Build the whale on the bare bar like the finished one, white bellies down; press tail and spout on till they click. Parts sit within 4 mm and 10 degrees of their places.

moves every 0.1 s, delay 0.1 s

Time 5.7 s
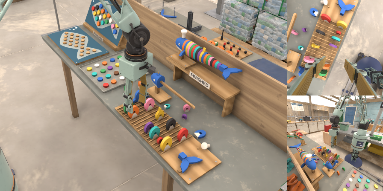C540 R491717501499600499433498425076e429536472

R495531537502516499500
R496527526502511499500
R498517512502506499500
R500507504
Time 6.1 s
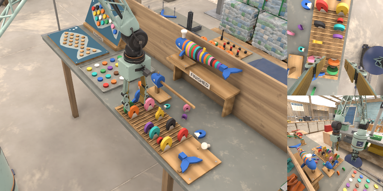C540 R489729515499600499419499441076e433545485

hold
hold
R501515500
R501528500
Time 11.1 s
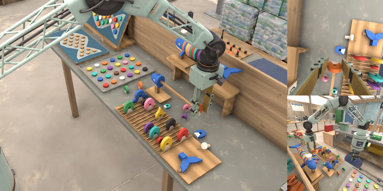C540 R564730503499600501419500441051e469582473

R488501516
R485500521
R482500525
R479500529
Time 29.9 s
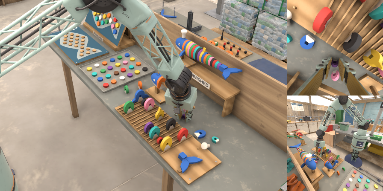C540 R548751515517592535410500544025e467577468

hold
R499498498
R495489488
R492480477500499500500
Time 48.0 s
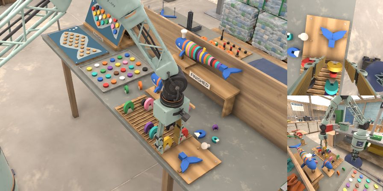C540 R526744465500600500419500441078e460562453

R500500500
hold
hold
R500500500500500500460
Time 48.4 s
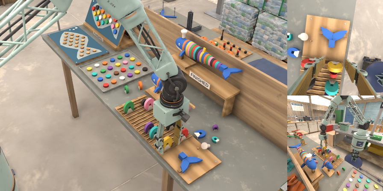C540 R526744465501600500419501441078e460562453

R500500500500500500460
R500500500500500500460
hold
R500500500500500500460
R500500500500500500490
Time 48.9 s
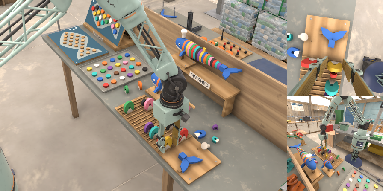C540 R526744465501600500419501441056e460562453

R500500500500500500490
R500500500500500500490
R500492500500500500490
R500477501500500500490
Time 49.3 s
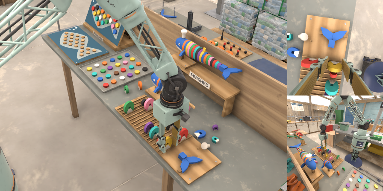C540 R526744465501600500419501441053e460562453

R504462504
R509454509
R517459517
R526469526
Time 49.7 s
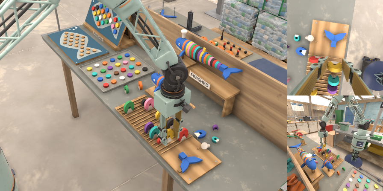C540 R528731466502600500419502441052e454554453

R534484533500501501500
R538498537
R538508538
R538513538
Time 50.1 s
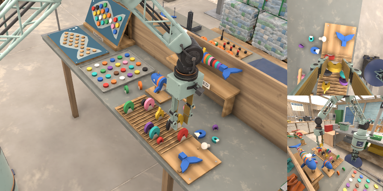C540 R540722478499600499419499442052e456558459

R538514538
R538514538
R535514534
R528511528
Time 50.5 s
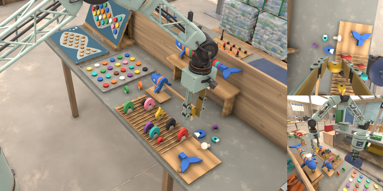C540 R556727494498600499419498442052e464573469

R519508519502500498500
R509504509
hold
hold
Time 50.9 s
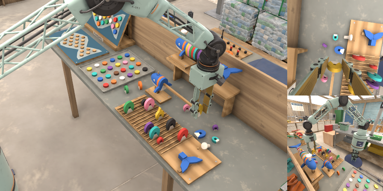C540 R564730502499600499419499442052e469582473

R500500500500500500500
hold
hold
R496501506
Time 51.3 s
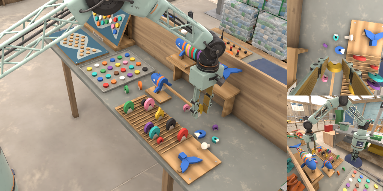C540 R564730502500600500419500442052e469582473

R491501513
R488501517
R488500517499499500500
R485500521
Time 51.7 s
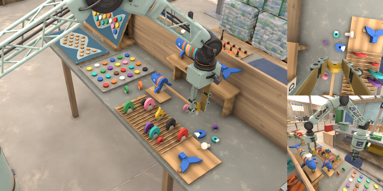C540 R561730506500600500419500442052e467581475

R482501526500500501500
R478500530
R477500533
R476500533
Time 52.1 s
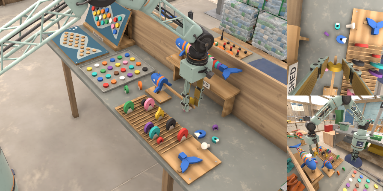C540 R554730516500600499419499442053e463578482

R477500533
R476500533
R476499533
R476500534
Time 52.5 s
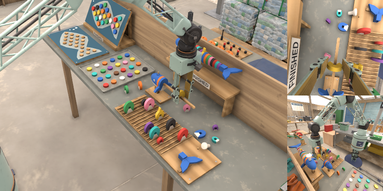C540 R544730530500600499419500442054e458576490

R476500533
R476500533
R477499532
R481499527
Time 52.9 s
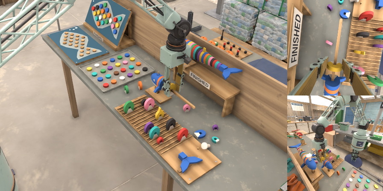C540 R534730543500600499419499442055e453574498

R486500520
R493500510
hold
R499500501
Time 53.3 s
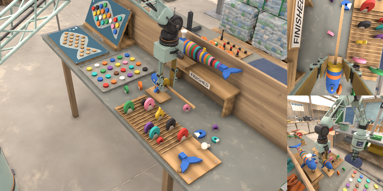C540 R528730552500600499419499442055e449573504

hold
hold
R499499501500500500522
hold
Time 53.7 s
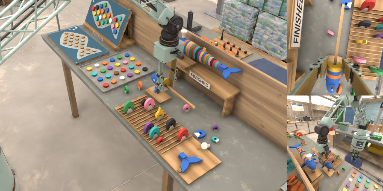C540 R528730552500600499419499442055e449573503

R500498500
R500496499
R499484499
R497471497
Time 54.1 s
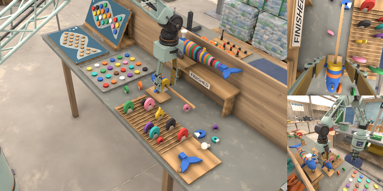C540 R528729552500600499419499442077e449573503

R490462488
R482465478
R473481468501500501500
R468501462
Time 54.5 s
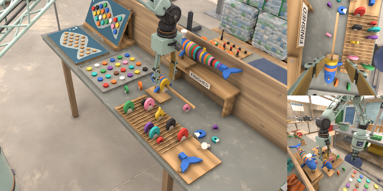C540 R524716548500600500419500442077e443561498

R468520461
R472528467
R481532477
R490530487
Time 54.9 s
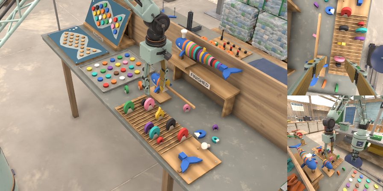C540 R512721533501600501419501442077e439553491

R496519495
hold
hold
hold
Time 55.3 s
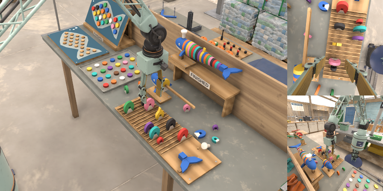C540 R509729529499600501419500442077e441556491

R500516501
R500531500
R500539500
R500532500500500499500
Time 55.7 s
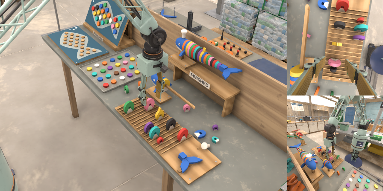C540 R509735529499600500419499442077e444559493

R500517500
R500507500
hold
hold
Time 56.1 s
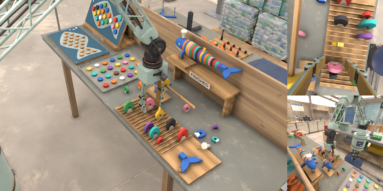C540 R509744529499600500419499442077e448565495

R500501501500500500460
R500500500500500500460
R500500500500500500460
R500500500500500500460
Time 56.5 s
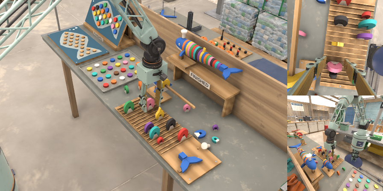C540 R509744529500600500419500442064e447565495

R500500500500500500490
R500500500500500500490
R500497500500500500490
R501484500500500500490
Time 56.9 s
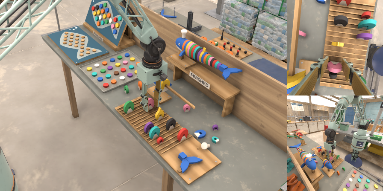C540 R509744529500600500419500442052e447565495

R503469499500500500490
R510457494
R519455490
R529460485
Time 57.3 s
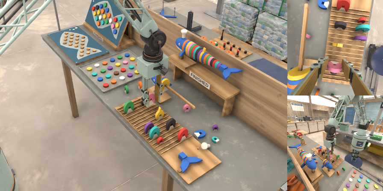C540 R510733529501600500419501442052e443558492

R537466482
R543475479
R545479477
R547483477
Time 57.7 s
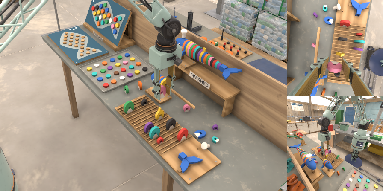C540 R524718522499600500419499442052e445555484

R548484476
R548486476
R547490476
R547500477
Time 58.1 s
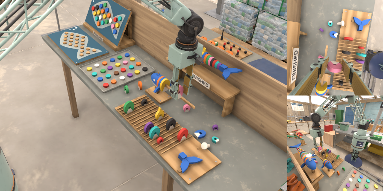C540 R543711512498600500419499442052e453561477

R544514478
R535533483
R523545488
R512545494
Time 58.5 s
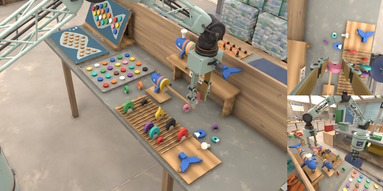C540 R561715504497600500419498442052e464574472

R505536498
R501520499
R500509500
hold
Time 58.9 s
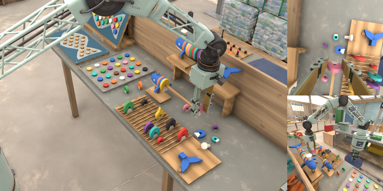C540 R564730502499600500419499442052e469583473

hold
R495501506
R491500512
R489500515
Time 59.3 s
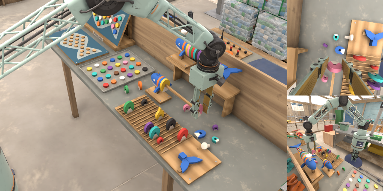C540 R564730503500600500419500442052e469582473

R488500516
R486500519500500501500
R483500523
R480500528
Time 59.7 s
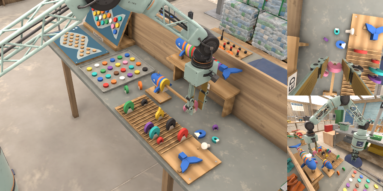C540 R558730509500600500419500442052e466580477

R478500531
R477499532
R477499532
R477500532
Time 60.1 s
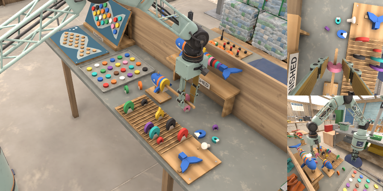C540 R550730522500600499419500442054e461577485

R477500532
R478500531
R477500531
R477500532501500501500
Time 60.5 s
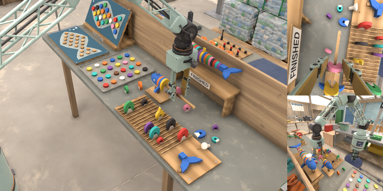C540 R541730535500600499419499442054e456575493

R478500531
R482499525
R487500518
R493499510
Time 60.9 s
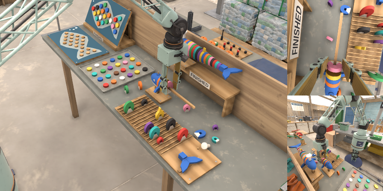C540 R532730547500600499419499442055e451573500

hold
hold
R499500501500500500521
R499499502
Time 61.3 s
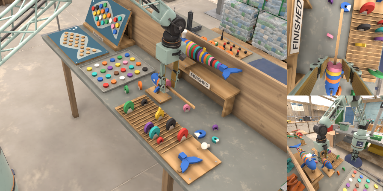C540 R530730549499600500419499442055e450573501

R499498502
R500496501
R500486498
R496474497
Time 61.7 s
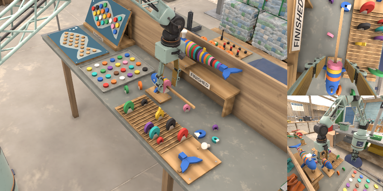C540 R530729550500600499419499442076e450573502

R486465492
R474467486
R464480480
R458494477
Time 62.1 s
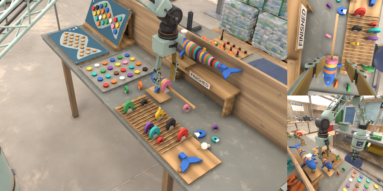C540 R525717546500600500419500442076e443562498

R456507476
R455511476
R456514476
R456516476
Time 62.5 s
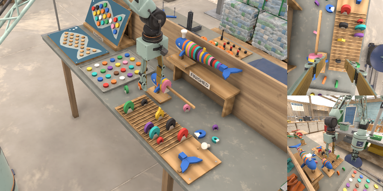C540 R507718537501600501419501442076e435550493

R457517476
R459519478499500501500
R468520483
R478519488
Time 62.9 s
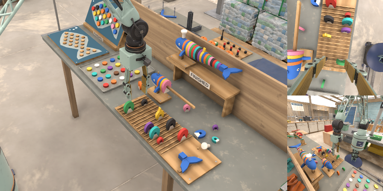C540 R489725527501600501419501442076e430544491

R490513494
R496505498
hold
R501499500500499501500
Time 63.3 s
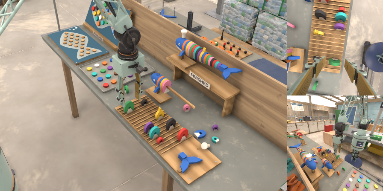C540 R483730524501600500419501442076e430545491

R501500500
R500500500
R499503500
R500515500
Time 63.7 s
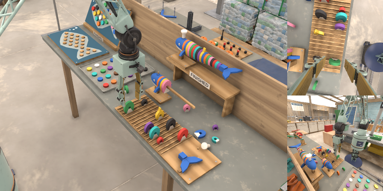C540 R484730524500600500419500441076e430545491

R500529500500501500500
R500536501
R499532500
R500518500501500500500
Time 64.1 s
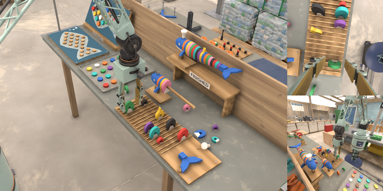C540 R483740524499600500419499442076e435551494

hold
hold
R500500500
hold
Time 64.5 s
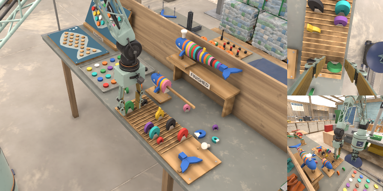C540 R483744524499600501419500442076e438555495

hold
R500500500500500500460
R500500500500500500460
R500500500500500500460
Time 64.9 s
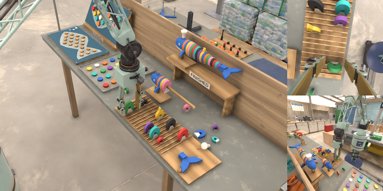C540 R483744524499600501419500442076e438555496

R500500500500500500460
R500500500500500500460
R500500500500500500490
R500500500500500500490
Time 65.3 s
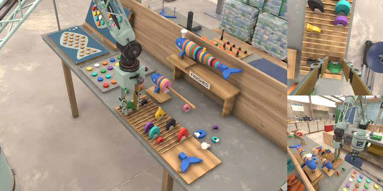C540 R483744524499600501419500442052e438555496

R500500500500500500490
R501491500500500500490
R502474499500500500490
R510458497
R520452494
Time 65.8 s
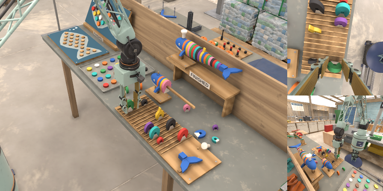C540 R484740524499600501419500442051e436552494

R534457491
R544466488
R551474486
R555482485
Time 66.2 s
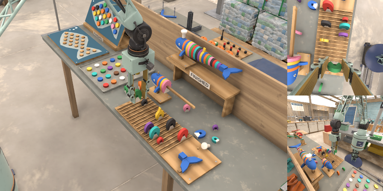C540 R496722521499600501419500442051e433544485

R556485485
R557487485
R557487484
R558487484
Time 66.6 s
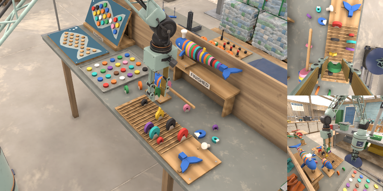C540 R518715515497600501419498442051e442550479

R557487484
R557488485499500497500
R556495485
R556506485
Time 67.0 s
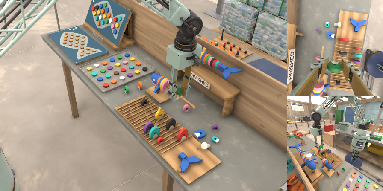C540 R541709508498600500419498442051e452558474

R549523487
R537540490
R523548494
R511546497
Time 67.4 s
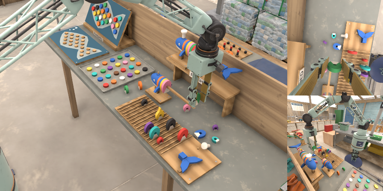C540 R561716503497600500419498442051e464575472

R504532499
R501516500
R500504500
hold
